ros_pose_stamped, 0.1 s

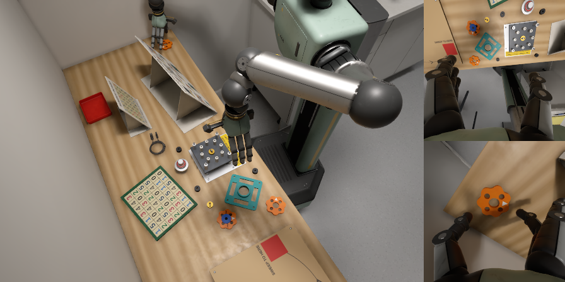R 519 -643 60, 1 1 -100, 53 85 2, 81, tips 0 -51 145, 23 101 131, 0 48 147, -23 99 133. L 439 281 378, 0 0 -100, 0 -100 0, 126, tips 0 76 145, 23 -74 147, 0 -74 147, -23 -74 147. Base. Camera 627 755 1222, -12 -50 -86, -95 30 -4
right_pose: {position: {x: 0.5189, y: -0.6433, z: 0.0600}, orientation: {x: 0.275, y: 0.961, z: 0.008, w: 0.005}}
right_gripper: {position: 0.0812}
right_thumb: {thumb_x: 0.0000, thumb_y: -0.0506, thumb_z: 0.1452}
right_index: {index_x: 0.0230, index_y: 0.1006, index_z: 0.1311}
right_middle: {middle_x: 0.0000, middle_y: 0.0484, middle_z: 0.1469}
right_ring: {ring_x: -0.0230, ring_y: 0.0986, ring_z: 0.1327}
left_pose: {position: {x: 0.4395, y: 0.2807, z: 0.3780}, orientation: {x: 1.000, y: 0.000, z: 0.000, w: 0.001}}
left_gripper: {position: 0.1261}
left_thumb: {thumb_x: 0.0000, thumb_y: 0.0757, thumb_z: 0.1449}
left_index: {index_x: 0.0230, index_y: -0.0741, index_z: 0.1465}
left_middle: {middle_x: 0.0000, middle_y: -0.0741, middle_z: 0.1465}
left_ring: {ring_x: -0.0230, ring_y: -0.0741, ring_z: 0.1465}
base: {forward: 0.0000, left: 0.0000, turn_left: 0.000}

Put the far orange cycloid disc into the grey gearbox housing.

right_pose: {position: {x: 0.5202, y: -0.6409, z: 0.0515}, orientation: {x: 0.457, y: 0.889, z: 0.011, w: 0.007}}
right_gripper: {position: 0.0817}
right_thumb: {thumb_x: 0.0000, thumb_y: -0.0509, thumb_z: 0.1452}
right_index: {index_x: 0.0230, index_y: 0.1036, index_z: 0.1289}
right_middle: {middle_x: 0.0000, middle_y: 0.0487, middle_z: 0.1469}
right_ring: {ring_x: -0.0230, ring_y: 0.1023, ring_z: 0.1291}
left_pose: {position: {x: 0.4398, y: 0.2806, z: 0.3779}, orientation: {x: 1.000, y: 0.000, z: 0.000, w: 0.002}}
